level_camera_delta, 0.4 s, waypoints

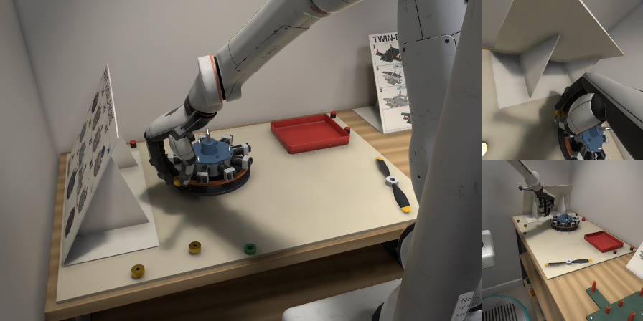R -153 534 819, 6 99 9, -84 0 54, 13, tips 21 49 176, 34 81 179, 8 84 177, -15 61 80, -31 59 73. Base. Camera 628, -1 52 86, 100 2 0

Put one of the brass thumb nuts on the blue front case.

R516479539500449500488t503520493i497488496m500491496r500501500l501500500 B500500500
